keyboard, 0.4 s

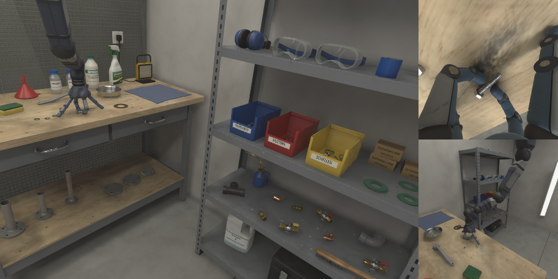R -608 538 1340, 0 100 0, 75 0 -66, 17, tips 0 -16 132, 111 0 132, 0 17 132, -113 0 131. Base. Camera 537, 4 42 91, 100 -9 0

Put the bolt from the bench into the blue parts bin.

> x12 thumb 0 4 1 middle 0 -4 1
